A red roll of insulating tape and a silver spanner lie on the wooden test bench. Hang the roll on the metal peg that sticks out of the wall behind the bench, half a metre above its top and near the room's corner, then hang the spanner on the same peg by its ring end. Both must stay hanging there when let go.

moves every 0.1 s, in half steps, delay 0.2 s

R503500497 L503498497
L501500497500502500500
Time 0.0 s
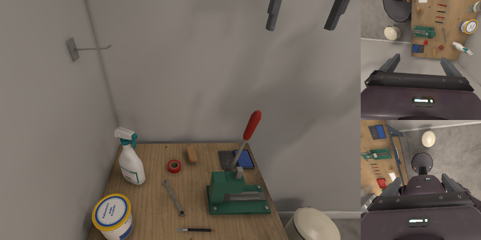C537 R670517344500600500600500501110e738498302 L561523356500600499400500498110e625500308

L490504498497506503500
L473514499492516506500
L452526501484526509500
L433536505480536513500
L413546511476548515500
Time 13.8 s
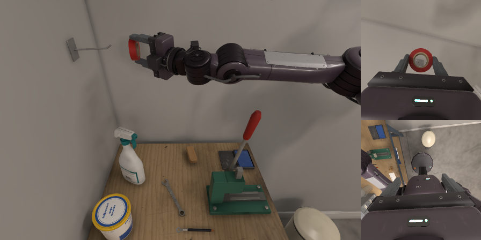C537 R670517344500600500600500501110e739498302 L464542395418494557502599512060e599546352

L478498494
L494496496
hold
hold
hold
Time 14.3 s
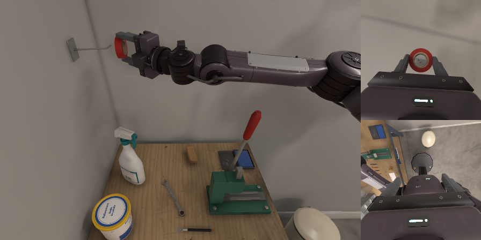C537 R670517344500600500600500501110e739498302 L458542395418493557501599512060e593547351

L496498495
L488498497500498500500
L480496500501496502500
L472496501501494502500
L465496500
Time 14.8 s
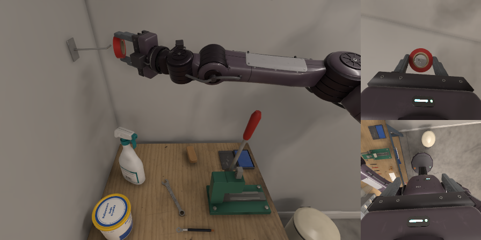C537 R670517344500600500600500501110e739498302 L455542395417493556500599512060e590547350

L462496497
L460500493
L463504494
L465510495e451510473
L467514495
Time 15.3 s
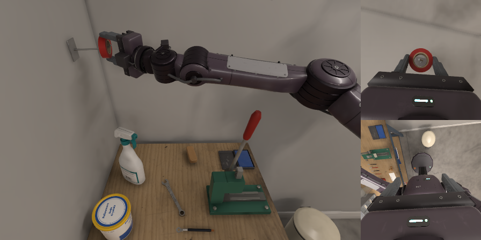C537 R670517344500600500600500501110e739498302 L443543395416493554500599512060e578550345

L470514496
L472512497
L481506497
L489500496
hold
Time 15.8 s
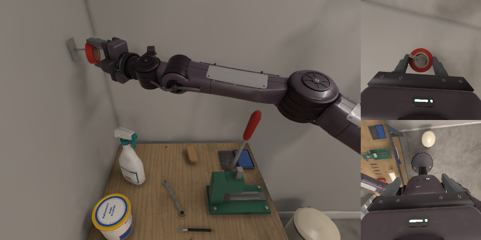C537 R670517344500600500600500501110e739498302 L434547395416493554500599512060e568554339

hold
hold
L505496496
hold
hold
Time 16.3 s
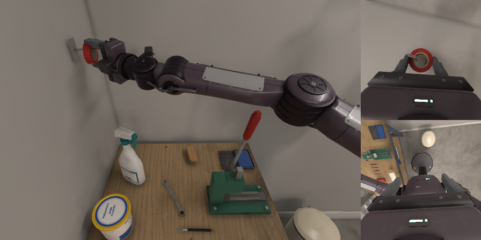C537 R671517344500600500600500501110e739498302 L434547395416493554500599512060e567554338

hold
L504498494
hold
hold
hold
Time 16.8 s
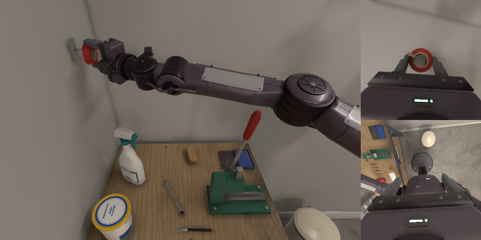C537 R670517344500600500600500501110e739498302 L433547395416493554500599512060e566554338

L505496496500500500526
hold
hold
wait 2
L504498498
L507498495
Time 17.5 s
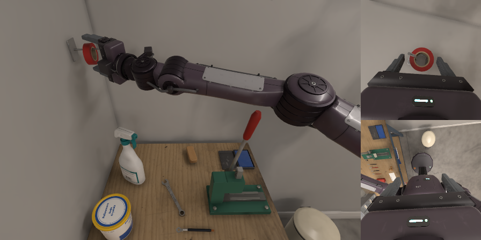C537 R670517344500600500600500501110e739498302 L433547395416493554500599512086e567554338

L515498489
L531498480
L546500471
L557500465
L558500464
